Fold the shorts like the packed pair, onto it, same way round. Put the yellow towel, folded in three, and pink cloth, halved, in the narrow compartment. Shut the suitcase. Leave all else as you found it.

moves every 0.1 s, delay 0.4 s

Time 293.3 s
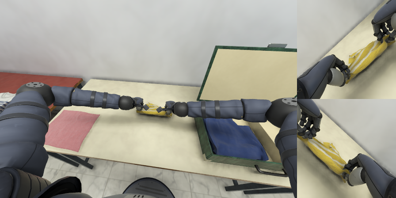C545 R531638355496600508493492599000t517543622i522557626m504555624r488551622l473553609e602558295 L485635360505600507470508405000t516455622i520442626m504444624r488448622l472446609e402560314 E510545

R500511491499500500500 L499513491
R500509493499500500500 L499511493
R500507495 L498510495
R500504497 L499505497
hold
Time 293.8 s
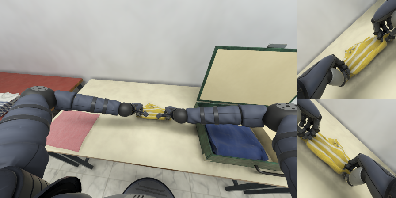C545 R531644349496600506493494600000t517543622i522557626m504555624r488551622l473553609e603563295 L484643354505600504471506405000t516455622i520442626m504444624r488448622l472446609e402563314 E510545

L500500500
hold
hold
hold
hold
L499500500
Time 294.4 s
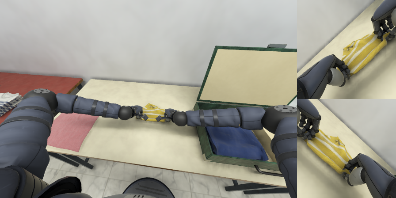C545 R531647347496600505493494600000t517543622i522557626m504555624r488551622l473553609e603565294 L484647352505600504471506405000t516455622i520442626m504444624r488448622l472446609e401566313 E510545

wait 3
R500500499t501514495i499488496m500497499l500501500 Lt501488495i500512496
Rt500506498i499493497m500499499r500503500l500503500 L500499499t500496499i500508498m500502500r500498500l500498500
Rt499495501i499500499m500503500r500507500l500506500 Lt499507502i500501500m500498501r500493500l500494500
R500499499t498491502i499502500m500504501r500508500l500506500 L500499499t498510502i500499500m500497501r500492500l500493500
Rt498488502i500504500m500507501r500508500l499509500 L500499499t499513502i500494500m500494501r500492500l500493500
R500499499t499491501i500504500l500506500 L500499499t499508501i500495500m500495500l500495500
R500499499t500493500i500505500m500505500r500505500l500507500 L500499499t500506500i500495500m500495500r500495500l500494500
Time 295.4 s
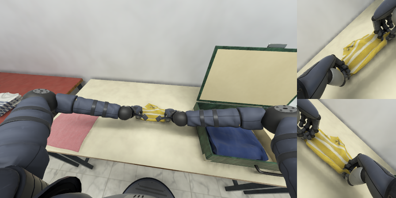C545 R531647347496600505493494600000t517543623i522558626m504555625r488552622l473554609e603565294 L483647352505600504471506405000t517456622i521442626m504444625r488448622l472445609e401566313 E510545

R500498499t500497500i500503500e498495502 L500499499l500496500
R500498499t500496500i500504500m500504500r500505500l500505500e498495502 L500498499t500504500i500495500m500496500r500495500l500495500
R499498499i500503500e501497500 L500498499
Rt500496500i500505500m500505500r500505500l500504500e500500500 L500498499t500505500i500495500m500495500r500495500l500496500
R500498499l500503500 L500498499l500497500
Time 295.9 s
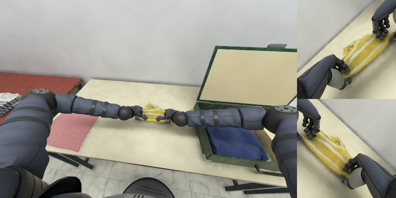C545 R531646346496600505493494600017t515530624i521562625m504563625r488562622l473565609e603565294 L483646352505600504471506405016t515469624i521438625m504437625r488437621l472435609e401566313 E510545

R500497499t500496500i500503500m500504500r500503500l500503500 L500497500t500504500i500497500m500496500r500497500l500497500
R501495500500499500500i500502500r500502500l500502500 L499496501500501500500
R503493501t500497500i500502500m500502500r500503500l500503500 L497493501t500503500i500498500m500498500r500498500l500497500
R504490502501499499500i500502500 L496490502501501500500i500498500
R505487502501498499500t501498500i500503500m500502500r500502500l500503500 L495487504501501501500t500503500i500497500m500498500r500497500l500497500
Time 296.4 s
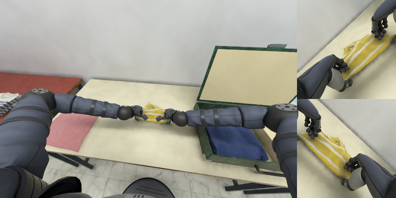C545 R531645346496600505493494600029t515525624i521569626m504569625r488569622l473571609e603563294 L483645351505600504471506405029t515475624i521431626m504431626r488430621l472429609e401565313 E510545

R507484503i500502500 L494485505501502501500i500498500e494486498
R508482504500499500500t500497500i500502500m500503500r500502500l500502500 L494483505t500502500i500498500m500497500r500497500l500498500
R509482503501499499500t500498500 L493481505500501500500
R509481503501499499500t500497500i500502500m500502500r500503500l500502500 L492481506500501500500t501502500i500498500m500498500r500498500l500498500
R510481504500499499500e508484495 L491481507501501500500i500498500
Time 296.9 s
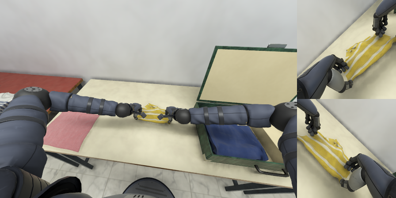C545 R533640347497600506491494599036t515522624i521573626m504572625r488573622l473575609e605560293 L481640353504600505469506405036t515479624i521428626m504428626r488427622l472425609e399563312 E510545

R509481504500498499500t500497500i500503500m500502500r500502500l500503500 L492481506501501500500t500503500i500497500m500498500r500498500l500497500
R509481504t500498500i500502500l500502500 L493481506501501501500
R509483503501499500500t500498500i500503500m500503500r500502500l500502500 L493483505501502501500t500503500i500498500m500497500r500498500l500497500
R508484504501499500500e504487495 L494484505
R507486503501499500500t500497500i500502500m500502500r500503500l500502500 L494486504500501500500t500503500i500498500m500498500r500497500l501498500
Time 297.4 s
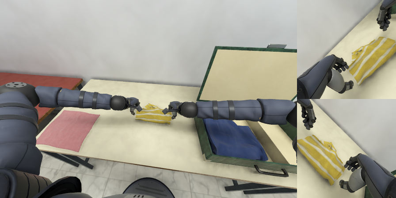C545 R538630349498600507489493599042t515518624i521575626m504575625r488576622l473578609e610554290 L477630356504600507466508406041t515481624i521425626m504425626r488424622l472422609e394556309 E510545

R505488502501498499500t500498500l500502500 L495489503501501500500t500502500
R503492501 L497493502501501500500m500499500
L499497501
L500499501
hold
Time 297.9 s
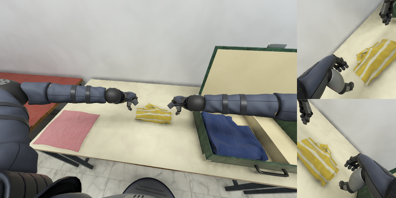C545 R542622351498600508487491599048t515516624i521578626m504578625r488578622l473580609e613546287 L474622359503600507464508407048t515484624i521422626m504422626r488422622l472419609e390551306 E510545

hold
R498504501499501500500 L501504501499499500500
R496508503499502500500r500499500l500499500 L502508502
R495511505499502500500 L503512503499498500500
R494513505499502501500t500501500i500499500m500499500 L504514504499498500500e510503508
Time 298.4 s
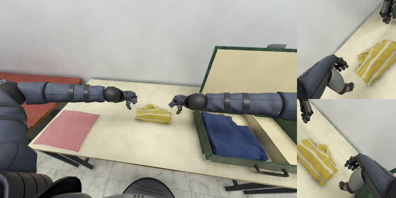C545 R543620351499600509485491599049t515515624i521579626m504579625r488580622l473582609e613545286 L473620359503600508463509407050t515486624i521421626m504421626r488420622l473418609e390550305 E510545

R492514505499502501500 L504515504499498501500
R492515505499502500500 L505515505499498500500
R492516505499502500500 L505516505499498500500
R491517506500502500500t500501500i500499500r500499500l500499500e488510510 L504517504499498500500
R491517506500502500500e488508510 L505517504499498500500
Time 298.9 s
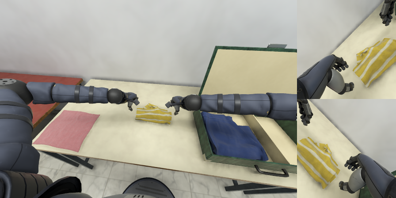C545 R540625353498600507489493599049t515515624i521578626m504578625r488579622l473581609e611548289 L475626361503600506466507406050t515486624i521421626m504421626r488420622l473418609e392552308 E510545

R491517506499502500500r500499500 L505518505499498500500
R492516506499502500500m500499500 L505517505499498500500
R493514506499502500500i500499500r500499500l500499500 L504515504499498500500
R493513504499502501500t500501500 L504514503499498500500
R494512504499502501500 L504513503499498500500
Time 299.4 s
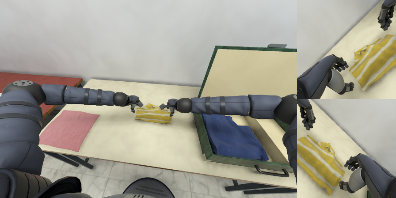C545 R536634356499600505493495600047t515516624i521577626m504578625r488578622l473580609e604553294 L477634363503600504470505405050t515486624i521421626m504421626r488420622l473418609e397556312 E510545

R495511503499502500500 L503510503499498500500e509502505
R496508503 L503508502499498500500e507501504
R497504501500501500500 L501504502
hold
R500499500
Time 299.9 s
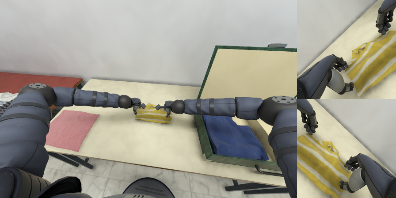C545 R532642359498600503496497600045t515517624i521577626m504577625r488577622l473579609e599559298 L479642366503600502473503404050t515486624i521421626m504421626r488420622l473418609e402561314 E510545

hold
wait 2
R500502500 L500502500
R500503500 L500503500
R500504500 L500504500
R500505500 L500505500
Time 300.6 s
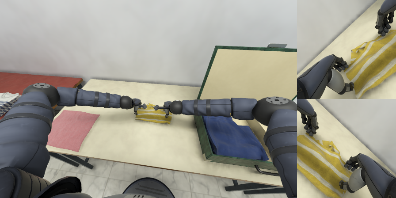C545 R531643360498600503498497600045t515517624i521577626m504577625r488577622l473579609e596560299 L480644366503600501475502403050t515486624i521421626m504421626r488420622l473418609e404561315 E510545

R500507500 L500507500
R500508500 L500508499
R500508499 L500508499
R500507499 L500507500
R500504500 L500504500
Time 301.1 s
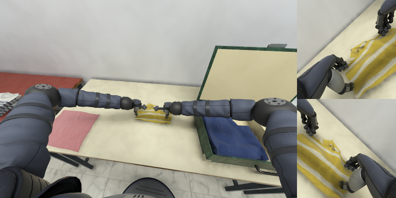C545 R531645360498600503498497600045t515517624i521577626m504577625r488577622l473579609e596562299 L480646366503600501475502403050t515486624i521421626m504421626r488420622l473418609e404562316 E510545

Ri500499500r500497500l500497500 Lt501498500i500501500m500501500r500504500l500503500
Rt500507499i500495499m500498499r500493500l500493500 Lt501494500i500503500m500502500r500507500l500507500
R500501500501500500500t501514498i500492499m501496499 L499504500501500500500t501488499i500506499m500504499
Rt501520496i500489498m501494499 L499504500502500500500t502481497i500509498m500505498
R500501500501500500500t501517496i500491498m500494499r500497500l500497500 L499504500t502479496i500510498m500506498r500503500l500502500
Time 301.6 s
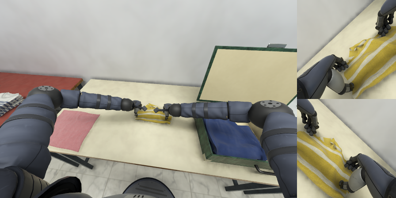C545 R531649360498600503498497600045t515517624i521577626m504577625r488577622l473579609e596564299 L480649366503600501475502403050t514486624i521421626m504421626r488420622l473418609e405564316 E510545

R500501501501500500500t501510498i500493499m500494500r500496500l500496500 L499504500502500500500t502484497i500508499m500506499r500504500l500504500
R500501501501500500500t500502500r500495500l500495500 Lt501493499i500505500m500505500r500505500l500505500
R500500500501500500500t500497502i500499501r500495500l500495500 Lt500500501r500505500l500506500
R500500499501500500500t499496502m500498500r500496500l500496500 L499502499501500499500t499504502m500502501r500504500
R500500500501500500500t499495502i500502501m500499500r500499500l500499500 Lt499506502i500499501m500500501r500501500l500501500
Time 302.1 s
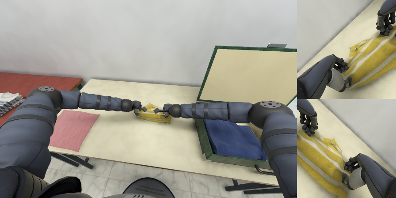C545 R531649360498600504498496600016t516537620i521565623m504570624r488570622l473571609e596565299 L480649366503600503474504403022t516467621i521432624m504427624r488428622l473426609e405565316 E510545

R500500500501500500500t499493502i500503501r500502500l500502500 L500502499501499500500t499509503i500497501r500498500l500498500
R500501500501500500500t499492502i500504501m500501501r500504500l500504500 L500502499501499500500t499511503i500496501m500499501r500497500l500496500
R501501500501500500500i500501501m500499501r500502500l500502500 L500503498501500500500t499508503i500498501r499500500l500499500
R501501499501500500500 L499504498501500500500t499509502m500501500r499500500
R500502499501500500500t500498501i500498500m500497500r500498500l500498500 L499504498501500500500t499506502i500503500m500504500r500502500l500502500
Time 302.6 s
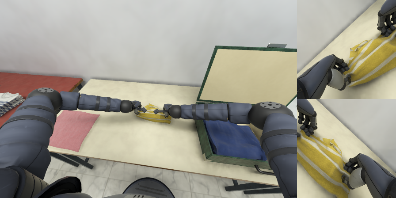C545 R531649360498600506498494600017t516534623i521564625m504567624r488564622l473566609e596565298 L480649367504600506474507404017t516464622i521434624m504431625r488433622l473432609e404566315 E510545

R500502500501500500500t500505500i500496499r500494500l500494500 L499505499501500500500t500499500i500503499m500502499r500505500l500505500
R500502500501500500500t501511498i500493498m500497499r500494500 L499505499501500500500t501492498i500506498m500503499
R500503500501500500500t502518494i499490497m500496498r500495500l500495500 L498505499501500500500t502484495i500509497m500504498r500504500l500504500
R500502501501500500500t502516494i499491497m500495498r500497500l500497500e500499500 Lm500504499
R500501501501500500500t501511496e500499500 L500503501501500499500
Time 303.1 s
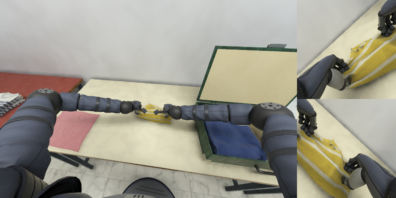C545 R531649360498600509498491600020t515530624i521565626m504565625r488566622l473568609e597566298 L480649367504600509475509404019t515467623i521433625m504433625r487433622l473431609e403567315 E510545

R500501500502500500500e501501499 Li499504499m500502500r500501500l500501500
Ri500493498r500499500l500499500 L499502499501500500500i499505499m500502500l500502500
R500502500501500500500t501508497m500497500 L500502499502500500500t500494498r500502500
Rt501509497i500492498r500498500l500499500 Li500506499m500502500
R500501500501500500500l500498500 L499502500501500500500t501493498l500501500
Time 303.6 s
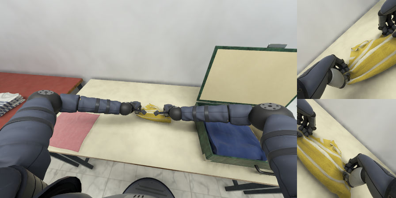C545 R531649360498599511498489599003t516542621i520559624m504561624r488559622l473561609e597566298 L480650366505599510475511404004t516457620i521439623m504437624r487438622l472435609e403568314 E510545

Ri500492498m500497499 Li500507499m500502500r500501500l500501500
R500502499501500500500t501510496i500491498m500496499r500498500l500498500 L499502500501500500500m500503499r500502500l500502500
Lt501492497i500508498
R500501500t501511496i499491497 Lt501491497m500503499r500502500l500502500
Ri499491497m500496499r500498499l500499500
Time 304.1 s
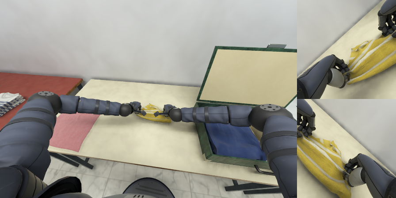C545 R531649360498599513498487599002t516543621i521559624m504560624r488557622l473559609e597567298 L480650366505599513475514404002t516456620i521439624m504439624r487440622l472438609e403569314 E510545

Ri499490497
Rt501512496l500499500 Li499509497m500503499r500501500l500501500
Rt501512495r500499500l500499500 Lt501491496
Rt501513495i500489496m500496498l500498500
Rm500495498r500498500
L499503500
hold
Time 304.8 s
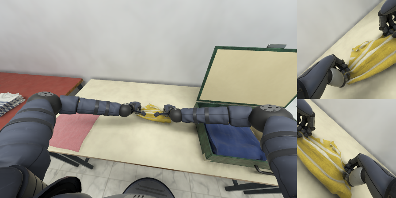C545 R531649360498599514498486599001t516543622i521558625m504558625r488555621l473557609e597568297 L480650366506599514475515404001t516456621i521439625m504440624r487442622l472440609e402569313 E510545

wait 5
R500498500 L499499500
R500495499 L499495499
R499491499 L500490499
R499487499 L500487499
R500486499 L500485499e498489501
R500486499 L500486499
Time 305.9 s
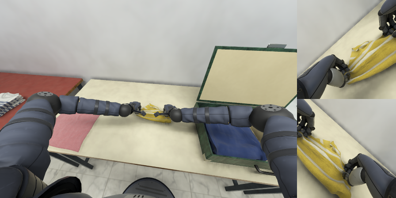C545 R531649359498599514498486599000t516543622i522558625m504558625r488553622l473555609e598567297 L480649366505599514475515404001t516456621i521439625m504441624r487443622l472441609e402569313 E510545

R500487499e501489501 L500486499
R500488499 L500488499
R500490499 L499489499
R500492499 L500492499
L500495500
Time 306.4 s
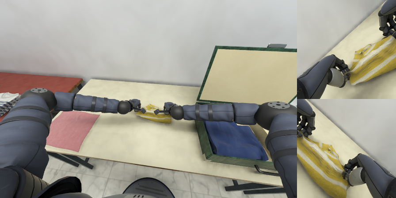C545 R531642359498599514498486599000t516543622i522557625m504558625r488553621l473555609e599564297 L480643366505599514475515404001t516456621i521439625m504441624r487443622l472441609e401565313 E510545

hold
L500500500
R500500500
hold
R500499500 L500499500
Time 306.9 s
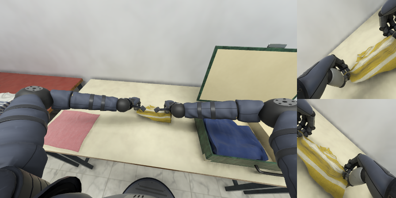C545 R531638358498599514498486599000t516543622i522557625m504558625r488553621l473555609e600560297 L480638365505599514475515404001t516456621i521439625m504441624r487443622l472441609e399562312 E510545

R500495499501500500500 L500495499501500500500
R500490497502500500500 L500491497502500500500
R500487496502500500500 L500487496502500499500
R499486496502500499500 L500485496502500499500
R500485496502500499500 L499485495502500500500
R499483496502500500500e504490498 L499484495502500500500
R500482495502500500500e504488498 L500481495503500500500
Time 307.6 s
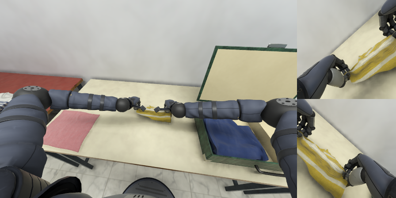C545 R530635358498599516498484599000t516543622i522557625m504558625r488553621l473555609e601559296 L480635364506599516475516405001t516456621i521439625m504441624r487443622l472441609e399562312 E510545

R499481494502500500500e504489497 L499480495e494490497
R499480494503500500500e504489498 L499480494502500500500e494489497
R499478495503500499500 L500479494502500500500e495490497
R500478495502500499500 L500479494502500499500e494491496
R500478495502500500500 L499478494502500499500
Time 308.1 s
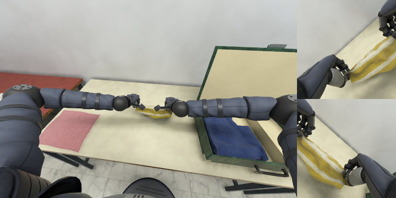C545 R530626356498598520498480598000t516543622i522557625m504558625r488553621l473555609e603555295 L479626362506598520475521405001t516456621i521439625m504441624r487443622l472441609e396559310 E510545

R499478494502500500500 L499477494502500500500
R499477494502500500500 L500477494502500500500
R499477494502500500500 L499477494502500500500
R500478494502500499500 L499478494503500500500
R499478494502500499500e501486497 L500478494
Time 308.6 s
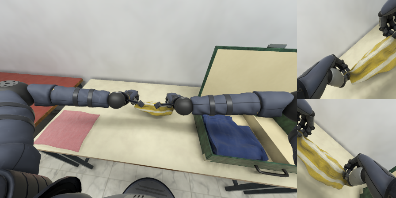C545 R530615353499597524497476597000t516543622i522557625m504558625r488553621l473555609e605548294 L479616359507597524475525406001t516456621i521439625m504441624r487443622l472441609e393554308 E510545

R499478494502500500500e502485496 L499478494502500500500
R499479494502500500500 L499478494502500500500e496489496
R499479495502500499500 L500479494502500500500e498489497
R500480495502500499500 L500480495502500500500e498491497
R500481495502500500500 L500482495503500499500e496492496
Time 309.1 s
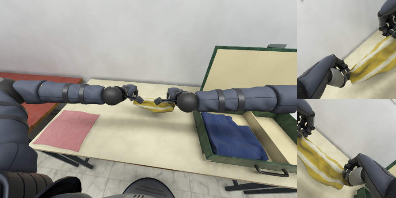C545 R530602350500596528497472596000t516543622i522557625m504558625r488553621l473555609e606542292 L479602356507596528475529408001t516456621i521439625m504441624r487443622l472441609e390549306 E510545

R500482496503500500500 L499483495e497493496
R499484496 L499484495502500500500
R499485496502500500500 L500485496503500500500
R499487496503500500500 L500487497
R500489497 L500489497502500500500
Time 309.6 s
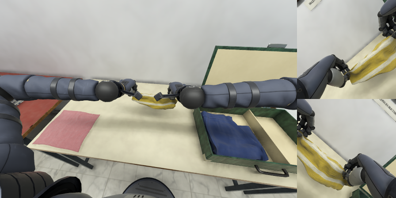C545 R529591347500595532497468595000t516543622i522557625m504558625r488553621l473555609e607535290 L479591353508594533476533409001t516456621i521439625m504441624r487443622l472441609e389544304 E510545

R500491497502500499500 L500490497
R500495498 L500494498502500500500
hold
hold
hold
